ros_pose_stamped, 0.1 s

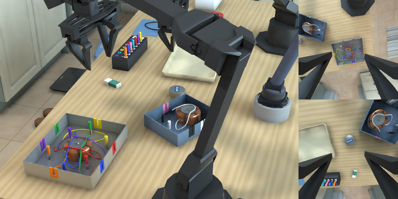R 292 15 175, -1 -5 -100, -2 100 -5, 66. L 316 399 302, -4 -3 -100, 16 99 -3, 66. Camera -191 1213 792, 36 -77 -53, -91 -42 -1
right_pose: {position: {x: 0.2915, y: 0.0153, z: 0.1753}, orientation: {x: 0.010, y: -1.000, z: 0.026, w: 0.008}}
right_gripper: {position: 0.0660}
left_pose: {position: {x: 0.3162, y: 0.3986, z: 0.3019}, orientation: {x: -0.080, y: -0.997, z: 0.014, w: 0.018}}
left_gripper: {position: 0.0660}

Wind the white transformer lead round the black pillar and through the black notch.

right_pose: {position: {x: 0.2929, y: -0.0024, z: 0.1824}, orientation: {x: 0.011, y: -1.000, z: 0.018, w: 0.004}}
left_pose: {position: {x: 0.3085, y: 0.3677, z: 0.2861}, orientation: {x: -0.223, y: -0.974, z: 0.024, w: 0.014}}
left_gripper: {position: 0.0621}
